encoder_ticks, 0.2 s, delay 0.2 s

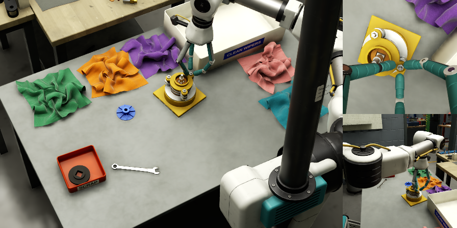R joints 88 38 -76 77 -97 90 -61, 655 -146 96, -3 9 -100, 15 -98 -9, 16, tips 0 -14 199, 12 7 200, -13 7 199. Torso joints 194. Base. Camera -283 482 1468, 49 -30 -82, -45 -89 6
3046,2475,1182,2919,940,3075,1354,16,0,-14,199,12,7,200,-13,7,199,194,0,0,2048

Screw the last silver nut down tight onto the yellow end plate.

3057,2476,1163,2919,948,3067,670,16,0,-15,200,12,7,199,-12,7,199,194,0,0,2048
